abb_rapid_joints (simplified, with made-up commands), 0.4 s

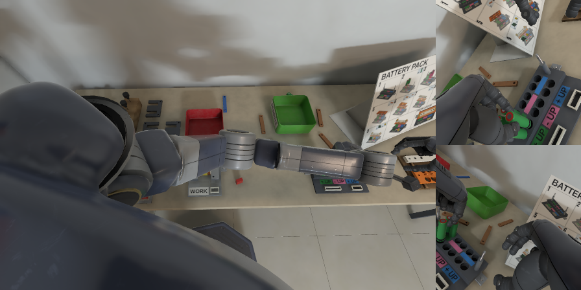R joints 37 68 -50 24 98 -85 -76, 614 -304 992, -8 33 -94, 55 80 23, 40, tips 15 19 125, 24 74 126, 6 74 125, -10 40 66, -21 39 60. L joints -26 53 -52 56 4 -82 73, 521 -163 938, 0 0 -100, -100 -9 0, 5, tips 15 -32 124, 16 -59 126, 7 -45 63, -10 -43 56, -22 -42 51. Torso joints 682. Base. Head 34 60. Camera 90 34 1526, 41 27 -87, 55 -83 0
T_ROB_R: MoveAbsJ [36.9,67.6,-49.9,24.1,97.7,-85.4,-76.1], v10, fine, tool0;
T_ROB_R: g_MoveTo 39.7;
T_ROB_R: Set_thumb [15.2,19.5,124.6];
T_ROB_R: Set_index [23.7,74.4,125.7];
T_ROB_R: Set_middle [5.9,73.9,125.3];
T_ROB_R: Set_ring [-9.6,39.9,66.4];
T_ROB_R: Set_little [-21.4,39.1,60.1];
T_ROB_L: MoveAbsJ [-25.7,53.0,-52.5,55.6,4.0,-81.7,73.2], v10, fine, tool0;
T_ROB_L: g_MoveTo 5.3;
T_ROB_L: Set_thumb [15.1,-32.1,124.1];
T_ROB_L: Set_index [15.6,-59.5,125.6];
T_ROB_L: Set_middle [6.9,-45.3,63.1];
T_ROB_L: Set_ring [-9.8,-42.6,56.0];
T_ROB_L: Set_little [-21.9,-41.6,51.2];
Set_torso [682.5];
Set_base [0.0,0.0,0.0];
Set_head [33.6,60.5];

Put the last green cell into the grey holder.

T_ROB_R: g_MoveTo 39.5;
T_ROB_R: Set_thumb [15.3,19.2,124.6];
T_ROB_R: Set_index [23.8,73.8,125.7];
T_ROB_R: Set_middle [5.9,74.1,125.4];
T_ROB_R: Set_ring [-9.6,39.9,66.5];
T_ROB_R: Set_little [-20.6,38.9,59.7];
T_ROB_L: MoveAbsJ [-25.9,52.3,-52.6,54.5,3.5,-80.1,73.9], v30, fine, tool0;
T_ROB_L: g_MoveTo 0.0;
T_ROB_L: Set_thumb [16.0,-46.4,119.9];
T_ROB_L: Set_index [17.7,-45.7,120.7];
T_ROB_L: Set_middle [6.9,-45.3,63.0];
T_ROB_L: Set_ring [-9.9,-42.8,55.8];
T_ROB_L: Set_little [-21.4,-41.0,51.4];
Set_base [-0.1,0.1,0.0];
